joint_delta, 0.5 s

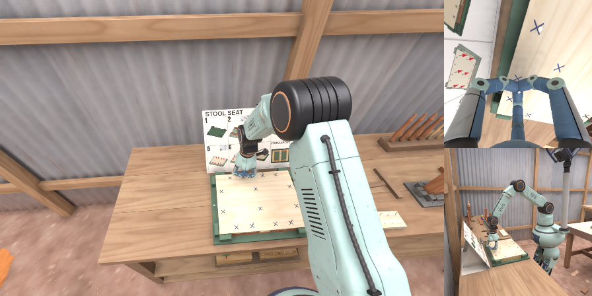R joints -7 47 94 -1 34 -160, 526 64 843, 0 0 -100, -98 21 0, 0, tips 0 -5 131, 6 3 132, -6 3 132. Torso joints 313. Base. Head -5 48. Camera 47 203 1564, 67 -6 -74, -9 -100 0

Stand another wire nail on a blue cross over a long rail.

R498526489499486502515t500515486i477488475m522488476 B500500500
